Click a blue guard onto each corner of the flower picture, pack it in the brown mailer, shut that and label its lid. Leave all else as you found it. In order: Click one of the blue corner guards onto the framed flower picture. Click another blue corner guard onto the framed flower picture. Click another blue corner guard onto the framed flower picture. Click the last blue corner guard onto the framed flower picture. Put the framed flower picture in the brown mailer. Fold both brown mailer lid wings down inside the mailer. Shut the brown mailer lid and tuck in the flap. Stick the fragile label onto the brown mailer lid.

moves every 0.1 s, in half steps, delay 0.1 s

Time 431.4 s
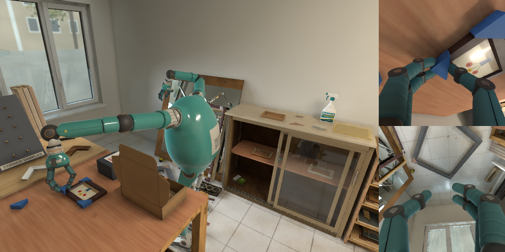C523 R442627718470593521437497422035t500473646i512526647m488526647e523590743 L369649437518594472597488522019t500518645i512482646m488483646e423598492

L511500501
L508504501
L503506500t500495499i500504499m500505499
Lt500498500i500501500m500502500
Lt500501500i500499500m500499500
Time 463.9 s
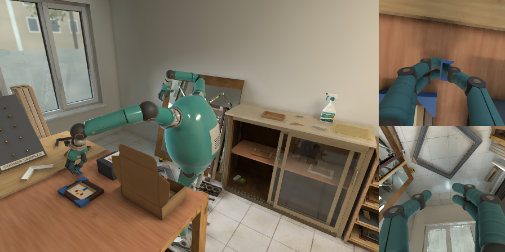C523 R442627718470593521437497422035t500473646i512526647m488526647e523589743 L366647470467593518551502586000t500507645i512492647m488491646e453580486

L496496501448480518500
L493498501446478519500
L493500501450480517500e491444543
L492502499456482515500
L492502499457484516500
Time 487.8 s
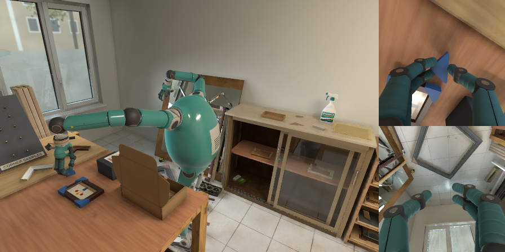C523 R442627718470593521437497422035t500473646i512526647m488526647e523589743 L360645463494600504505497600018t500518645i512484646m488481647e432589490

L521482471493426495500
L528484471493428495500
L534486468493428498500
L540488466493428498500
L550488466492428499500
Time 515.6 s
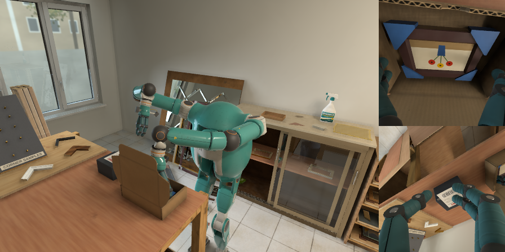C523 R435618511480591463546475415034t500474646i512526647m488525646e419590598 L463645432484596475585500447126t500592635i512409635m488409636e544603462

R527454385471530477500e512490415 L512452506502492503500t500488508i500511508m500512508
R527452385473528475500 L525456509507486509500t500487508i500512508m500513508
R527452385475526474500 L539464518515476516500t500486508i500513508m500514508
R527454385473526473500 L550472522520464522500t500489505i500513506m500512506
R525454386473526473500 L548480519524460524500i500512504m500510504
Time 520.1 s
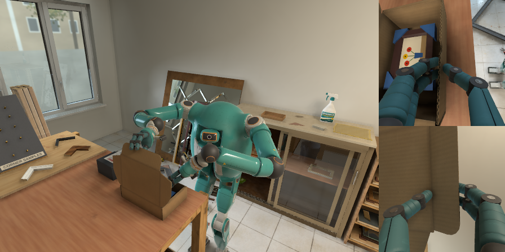C523 R452601427481504402498400497036t500474645i512528648m488525646e429617550 L484646444435574519554527579001t500509646i512489648m488493647e590628447

R502510503466500524500i500494498e507580502 Lt500487493i500516493m500513494
R504510505467500523500i500493498 Lm500512494
R505516506474500518500i500496498
R505522506481500512500t500503499i500495498m500497499 Lm500511495
R503530508491502507500t500507498i500493498m500494498
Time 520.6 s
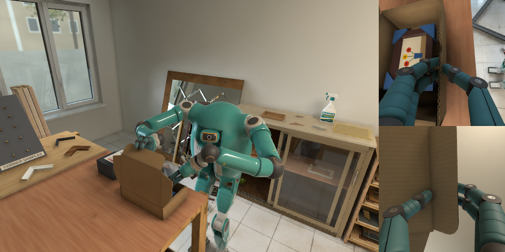C523 R453603429483477404514403521034t500475645i512528647m488525646e431632551 L484646444435574519554527579000t500508645i512491647m488495646e590628447

R502538506t500506498i500490498m500493498
R501544502t500505499
R498548497t500494502i500494500m500502501
R492546493500500500500i500496500m500503502e509528505
R490548490i500494499m500502501e510524503
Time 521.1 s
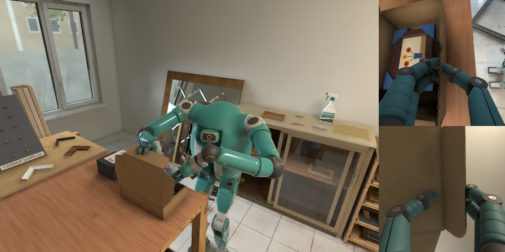C523 R455610431483472406517405526028t500481643i512529647m488524646e433642553 L484646444435574519554527579000t500508645i512491647m488495646e590628447

R493536491i500490498m500497500
Ri500488498m500494499
Ri500487498m500491499
Ri500486497m500490498
Ri500486497m500489498
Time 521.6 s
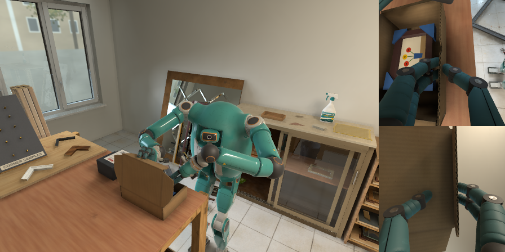C523 R454616430484471406517405526039t500475645i512531648m488531648e434645554 L484646444435574519554527579000t500508645i512491647m488495646e590628447

R498496497t500495500i500491497m500494497
R498474501
R501454504506502498500 Lt500494497i500507498m500505498
R499444506512502493500i500496498m500500499 Lt500499500i500500501m500500501
R502442522523502484500i500498499m500503501e467400506 Lt500501500i500498500m500498500
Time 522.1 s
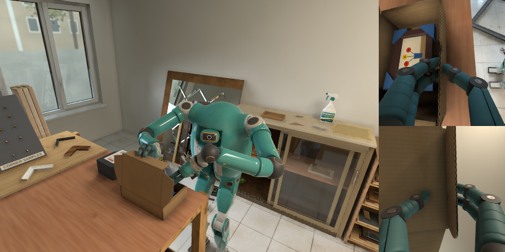C523 R454611431483473405517405525037t500470645i512524646m488525645e433641553 L484646444435574519554527579000t500508645i512491647m488495646e590628447

R501448550536502474500i500501500m500504501e455374527 Lt500503500i500497500m500497500
R494462571540500461500i500502501m500502501e459386545 Lt500504499i500496499m500496499
R485484575539500446500t500505499i500500501m500497500e466422554 Lt500508499i500493499m500490499
R477502574531500432500t500503501i500502502m500498501e472456558 L510490497t500515500i500486499m500483500
R469516568524502420500t500503500i500499501m500498500 L528470491i500488500
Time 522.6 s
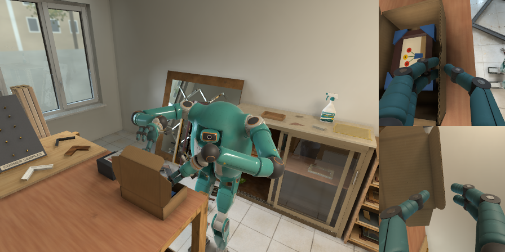C523 R453600446481510402481402494036t500472645i512523646m488526646e421613565 L484646444435574519555527579011t500515645i512485647m488488646e591627447

R460522559519504414500t500508498i500494499m500494499 L544448478504494505500
R456522550518504412500t500501500i500501500m500499500 L550436463509480511500e558476500
R445522533518506412500 L553434448518466516500i500499500e569480504
R431518516518506412500 L552430436523458523500
R418516499516506414500 L546432429524456524500
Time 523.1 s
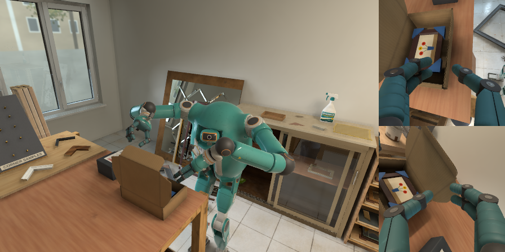C523 R442605459494534406422440483030t500475645i512523646m488523646e417614577 L495632436428567514541525588034t500526645i512475647m488475647e602623447

R407512489516506414500 L533436423523456523500
R426510487512506432500m500501500 L518444420520460520500
R465504492507502467500 L504452418519464518500
R495502497 L497454416518464519500
L496456417516464518500
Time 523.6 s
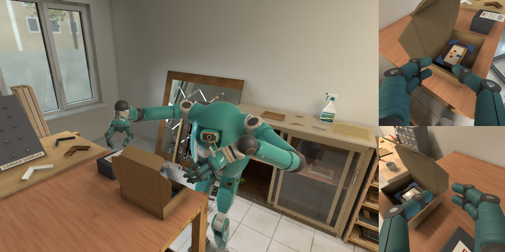C523 R424608458516542411402501483033t500474645i512525646m488525646e418618577 L502614413413549494498508600034t500526645i512475647m488475647e610620448

L496468437513474513500
L497484470
L498498491501496502500
hold
hold
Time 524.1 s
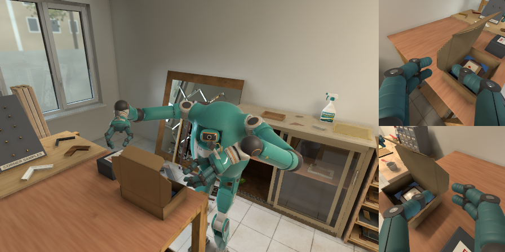C523 R425608458516543411402500483033t500474645i512525646m488525646e418618577 L501608402411542484482500598034t500526645i512475647m488475647e608619447

R494508482497488500500 L484510490499516506500
R489514463493474498500 L467520480500530510500
R486522453492468496500 L456528476501536512500
R488516456492468496500 L457522481499534511500
R495514458493470498500 L458520492498522507500
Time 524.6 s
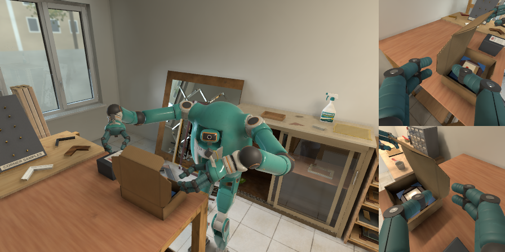C523 R423611451530539413405501468033t500474645i512525646m488525646e420621568 L496611398407537500499499600034t500526645i512475647m488475647e597623446

R502514460494476499500 L457518501
R509514460496486501500 L454518503
R513516462 L456518502500500500500
R517518464 L471512502
R517516466
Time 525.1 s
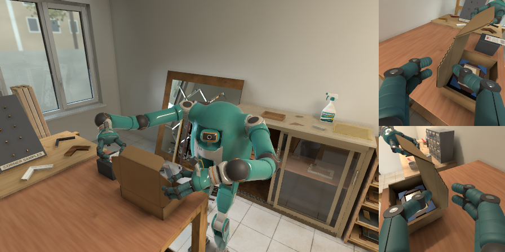C523 R426615440546534418413500451033t500474645i512525646m488525646e429621551 L483617398407535509510500600034t500526645i512475647m488475647e582623447

R511508479
hold
R500500500
Rt500504500i500496500m500496500 Lt500497500i500505500m500504500
Rt500505500i500495500 Lt500496500m500505500
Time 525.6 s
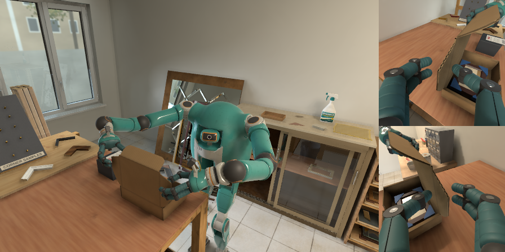C523 R428617436546535418413500451033t500474645i512525646m488525646e431620549 L483617398407535509510500600034t500526645i512475647m488475647e582623447

Rm500496500 Lt500496500i500505500m500505500
Rt500505500i500495500m500496500 Lt500496500i500506500m500505500
Rt500505500i500495500m500496500 Lt500496500i500505500m500505500
Rt500505500m500496500 Lt500496500i500506500m500505500
Rt500505500i500495500m500496500 Lt500496501i500506500m500505500
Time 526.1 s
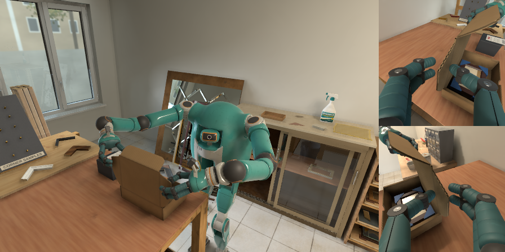C523 R428617436546535418413500451021t500481645i512518646m488520646e431620549 L483617398407535509509500600022t500521645i512482647m488482647e582623447

Rt500505500i500495500m500496500 Lt500496501i500506500m500505500
Rt500505500i500495500m500496500 Lt500496500i500506500m500505500
Rt500505500i500495500m500496500 Lt500494500i500506500m500505500
Rt500505500i500495500m500496500 Lt500494500i500506500m500505500
Rt500505500i500495500m500496500 Lt500494500i500506500m500505500
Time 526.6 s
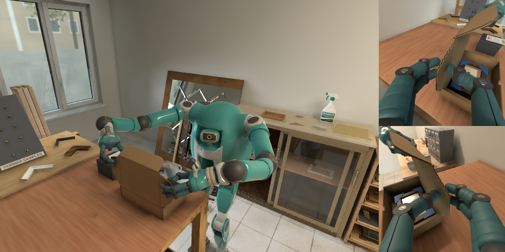C523 R428617436546535418413500451006t500489645i512511647m488514646e431620549 L483617398407535509510500600007t500514646i512491647m488489647e582623447

Rt500505500i500495500m500495500 Lt500500499m500505500
Rt500499500i500498500m500501500 Lt500497498i500502499m500502499
Rt500503498i500497498m500497498 Lt500493497i500503498m500504498
Rt500507496i500495497m500495497 Lt500489496i500506497m500506497
Rt500510495i500493496m500492497 Lt500489496i500506497m500507497
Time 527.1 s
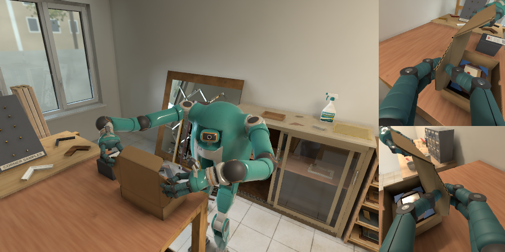C523 R428617436546535418413500452003t500491646i512508647m488512647e431620549 L483617398407535509510500600002t500513645i512495647m488492647e582623447

hold
Rm500494498 Li500507497m500508496
hold
Ri500494498
hold
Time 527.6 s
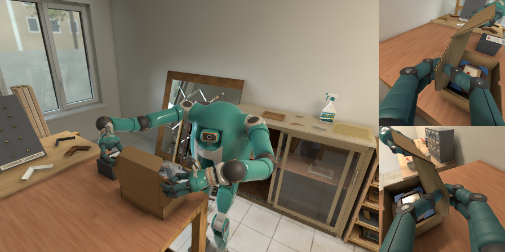C523 R428617436546535418413500451000t500492645i512508646m488511646e431620549 L483617398407535509510500600000t500511645i512496646m488492646e582623447

hold
R498500501
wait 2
R502498506500514500500 L504500505500486500500
R508498514500526500500 L509498511500472500500e566518497
R516500518499532498500 L510500520500468500500
R519500518499532498500 L510500523500466500500
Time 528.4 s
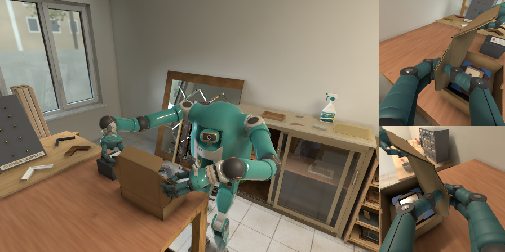C523 R428617437538535414408500460000t500492645i512507646m488511646e428623554 L483617399406535500500500600000t500511645i512496646m488492646e588625447

R521504514500532500500e473492549 L506504523500466500500
R524502511500532500500 L501504524500468500500
R527502509499528498500t500507497m500492497 L498504527500470500500
R531504507499524498500 L494504528502474499500m500512495
R530504502499522498500t500504499i500492497m500488496 L491504527502478499500
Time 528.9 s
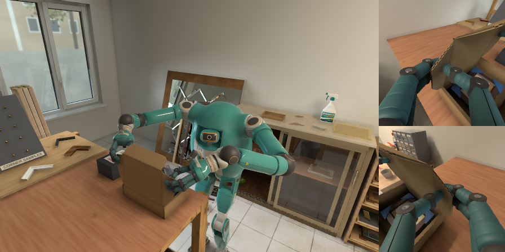C523 R433617441509534407400500491000t500495643i512508647m488515647e421622566 L485617405411534470468501595000t500508644i512495647m488489647e603623447

R532504498499518498500 L488504527501482502500t500495498m500514494
R530504497500510497500 L485504527501490502500
R530504497t500500501i500489495m500486495 L484504525t500497499i500510495
R529504495 L484506522
R526506495t500501500m500490496 L486508521i500510496m500509497
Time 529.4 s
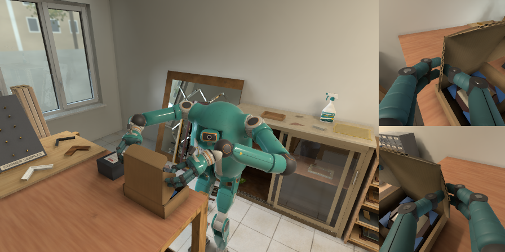C523 R437617442498534406400500503000t500496644i512511647m488512646e422624565 L484617410415534460457500590000t500508644i512492647m488492646e602624447

R525508496t500503498i500489495m500494497 L489508521
R523510497 L490512523
R525516506t500506497m500496498 L495516527
R528522513e497508510 L500524533
R528530516500496500500t500505498i500487496 L503530536500504500500
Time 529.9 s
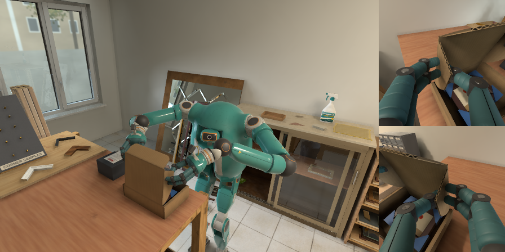C523 R441618444497533406400500503001t500493644i512513646m488510646e422625566 L485618413415533459457500590001t500509645i512489647m488492646e603625447

R528534516497496500500 L504536535500504503500t500492496m500507497
R527540515494496499500 L503540533499504506500e522528508
R524542514492496499500m500494498 L503544530499504508500
R521544511492496499500t500507497i500489497 L501546527499504508500
R519544508492496499500 L500546523499504508500
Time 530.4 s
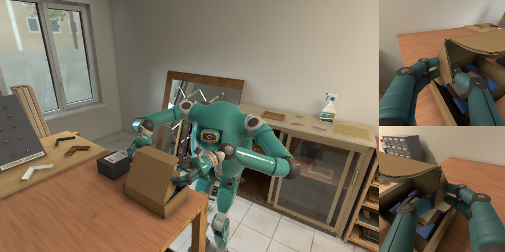C523 R446624451497527404400500503001t500494644i512512646m488511646e421633573 L489624420413527458457501590001t500508644i512489648m488491647e610632449

R518540506492496499500 L498542517499504508500
R515540506492496499500i500488497 L498542514498504507500
R511536504494496499500 L499540511499504506500
R507534502497496500500 L499538508500502503500
R504524499 L498528504
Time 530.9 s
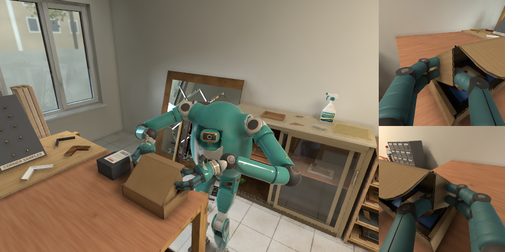C523 R448633454497518402400500503003t500493645i512514647m488512646e423646578 L491632424411517458457501590002t500509645i512489648m488490647e614644454

hold
L494512499503504498500
hold
hold
R500502497 L497506500503502498500t500493497i500509497m500506497
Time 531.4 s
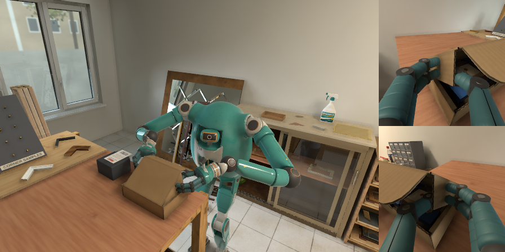C523 R448635455497516401400499503003t500492645i512514647m488512646e424648580 L492634424411516458458501591002t500510645i512489648m488491647e615646455

R498498501t500506497i500488496m500495498 L500500500t500498499i500503499m500502499
Lt500501500i500499500m500499500
R498500501502498499500t500505497i500490497m500497499 L504500502t500502500i500497500m500498500
L518502519t500503500i500496500m500496500
Rt500505498i500491498m500498500 L534500534t500503499i500495500m500495500e536496510
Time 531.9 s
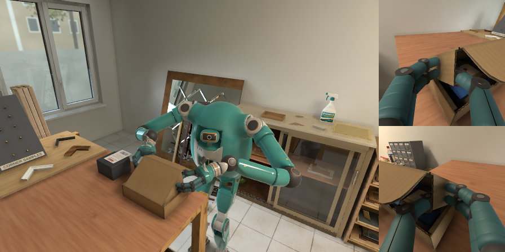C523 R448635455498517401400500503003t500491645i512512647m488511646e424648580 L493634425411517459458500591007t500512645i512488648m488489647e616646455

Ri500493498m500499500e494488502 L549496530t500509499i500490499m500491500e551486513
R497502500m500498499 L560488514t500503499i500497499m500498500
Ri500497499 L566474484502500499500
L563466458505502493500t500492498i500503500m500502500
L541464452512508483500t500486497
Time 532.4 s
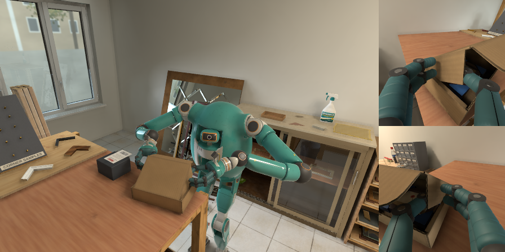C523 R451634455500516401400501500013t500477649i512506645m488509645e424647579 L505631430411518459458499591030t500531648i512482647m488484647e628641458

L520470461515510480500t500479496
R498502501500500500500 L501508507495498507500t500474494e501530507
R497504502500498500500 Lt500470493
R494504505 L511514507496500508500t500473492
Lt500480492
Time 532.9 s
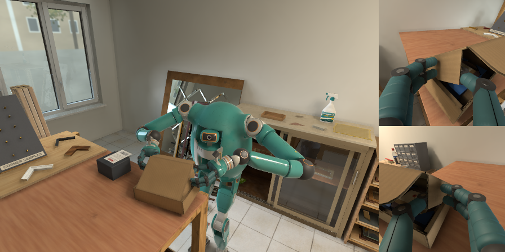C523 R454633454501516401400502500009t500481648i512506646m488508645e425649577 L505629429411520459458499591019t500520646i512484647m488485647e629636457

Lt500482493
Rt500516494i500499499 L509502493t500490496i500504500m500503500
R480508503t500520493i500496498m500497499 L509506493t500498500i500505500m500505500
R481510505t500520492 L509512493t500501501i500505500m500505500
R482512504m500497499 L507516492i500506500m500505500
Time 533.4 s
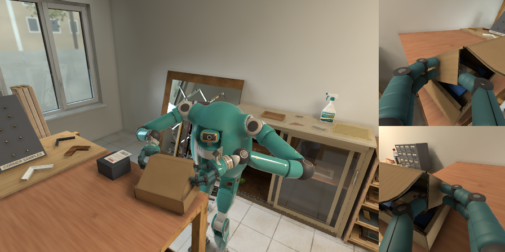C523 R455633454501516401400502499006t500482648i512504644m488507645e425648577 L505630429411520459458499591014t500519646i512487647m488488647e629636457

R484510502 L505516493i500506500m500505500
R487510503t500516494 L503516495t500494498i500506500m500505500
R487510503 L502514496t500493498i500501500m500501500
R488510501i500498499 L502510499t500489496i500503498m500502498
Rt500513495i500497499 L502508499t500485495i500505497m500504498
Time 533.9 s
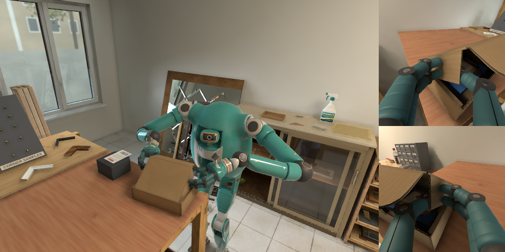C523 R454634454501515401400501499000t500487647i512504644m488505644e425649577 L504633429411520459458499591014t500523647i512492647m488493647e628640458

Lt500483494i500508496m500506497
L502504496t500485495
Li500510496
Ri500496499 Lt500487496m500506497
hold
hold
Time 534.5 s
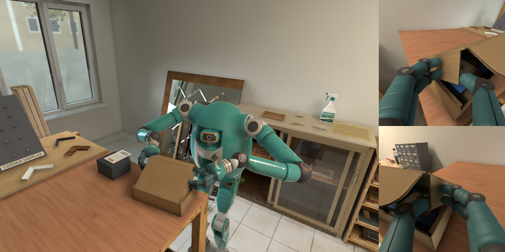C523 R454634454501515401400501499001t500487647i512504644m488505644e425649577 L504634429411520458457499590011t500520646i512491647m488493646e628641458

R486508501 L499500496500502500500
R483508501503504500500 L492500493
R478508502503506500500i500496498 L488502491500500500500
R477508500503506500500 L486502488
R476508499502506503500 L482502486500498500500
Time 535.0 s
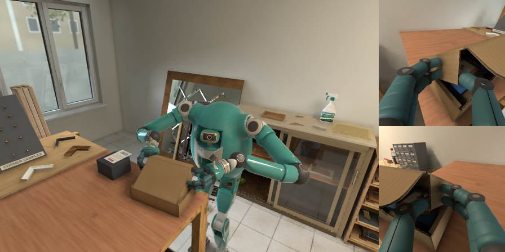C523 R453635454499516401400501501001t500487647i512503644m488505644e425650577 L502634428412520457456499590008t500518646i512491647m488494645e626643457

R474506500502508503500 L480502485498498501500
R474506500503508500500 L479502483498496501500t500492497i500509496m500506498
R474506500503508500500 L478502482500496500500
R474506500503508500500 L476502483500496500500
R476506499503508500500 L478502484498496501500
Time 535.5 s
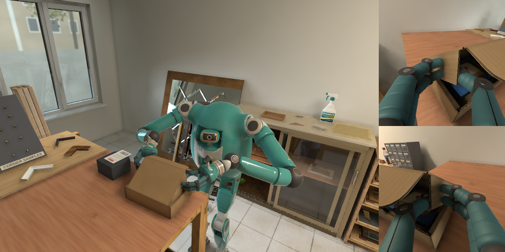C523 R449635454493517402400500507000t500487647i512504644m488505644e426650577 L496634425414519453452499588003t500516645i512495645m488497645e618646456

R479506499501506502500 L480502485498496501500i500505498
R482506499501506502500 L483502485500496500500
R483506501 L486502486500496500500i500504498e482500496
R484506500503504500500 L489502489497496500500t500492497i500504498e488500497
L493502491
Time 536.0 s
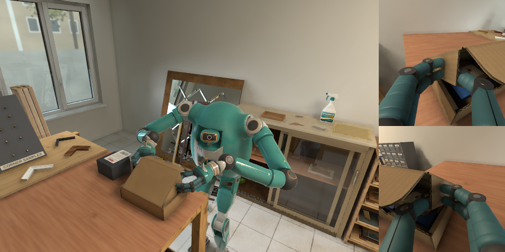C523 R445635453488517402401500512000t500488647i512505644m488505644e426651576 L492634422415517450449500586001t500516645i512497645m488498644e611649455

Lt500492498
Lm500503498
Rt500511495i500494497
Ri500496498 Lt500494498i500502499m500503499
Rt500510496i500496499m500501500 L499502496t500498499i500501500m500501500
R494504499t500509497 L498502497t500501500i500499500m500499501
Rt500508497m500501501 L496502498t500502500i500498500m500497500
R497504500i500496499m500501501 L494502499t500503500i500496500m500496500
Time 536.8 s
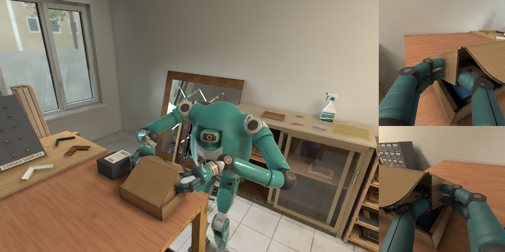C523 R445635453487517402401500513000t500488647i512505645m488506644e426651576 L491634422416517449449500586003t500517646i512496645m488497645e610649455

L494502502t500504500i500495500m500495500
Rt500507497i500496499 L494500502t500508499i500485501m500485501
Lt500505500i500486502m500485502
Lt500502500i500488502m500487502
hold
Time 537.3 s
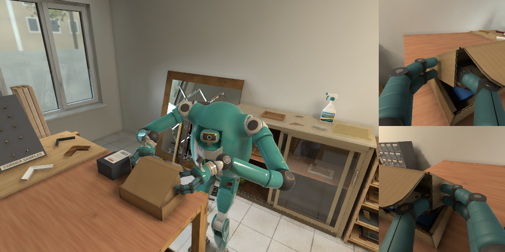C523 R445635453487517402401500513001t500488647i512505645m488507645e426651576 L490634422416517449448500586025t500524645i512482646m488482646e609650455

Li500497500
Li500498500m500498500
hold
L500502503m500499500
L508502514
L518500526
L525498531
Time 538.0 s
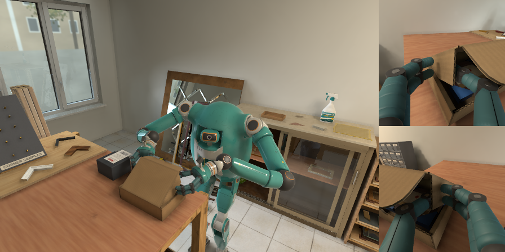C523 R445635453487517402401500513001t500488647i512505645m488507645e426651576 L491635424416517449449500586027t500523645i512478646m488478646e611651456

L525500531
L525500531
L521500530e521500507
L512500519
hold
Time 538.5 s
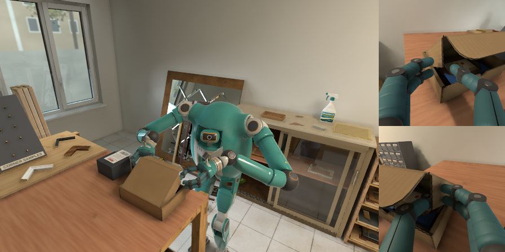C523 R445635453487517402401500513001t500488647i512505645m488507645e426651576 L497634432416517449449500586027t500523645i512478646m488478646e615652458

hold
hold
hold
R497504500 L531488478
L561476457502500499500t500496500i500504500m500504500
L560466450509504493500t500495500i500505500e572408494
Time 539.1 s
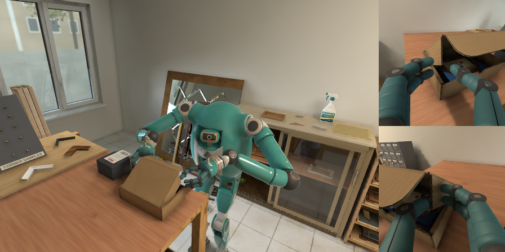C523 R444635453487517402401500513001t500488647i512505645m488507645e426651576 L500634431416518449449501586027t500523645i512478646m488478646e619650458

L536462452516510485500t500495500m500505500
L505458458523514477500t500496500i500504500m500504500
L483462465528518471500t500497499
L469462471532520467500t500499500i500501500m500501500e433440463
Ri500495498 L459464474537524463500t500496499i500503499m500503499e397466459
